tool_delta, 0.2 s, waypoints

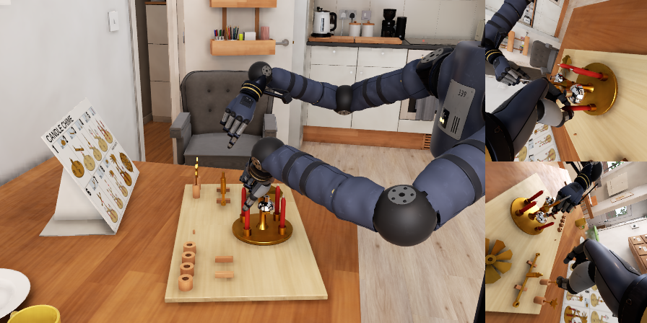R -26 406 1256, -43 90 -2, -10 -7 -99, 19, tips 15 23 124, 15 70 126, 6 43 74, -10 40 66, -21 39 60. L 19 486 1017, -44 88 19, -34 4 -94, 1, tips 15 -35 124, 16 -57 126, 7 -45 63, -10 -43 55, -22 -42 51. Base. Camera 592, 0 35 94, 100 -1 0

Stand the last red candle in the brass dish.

R498500500501500503499t500501500i500499500m500501500r500500500l500500500 L500500500500500500499t502489497i502510497m500500500r500501500l501501501 B500500500
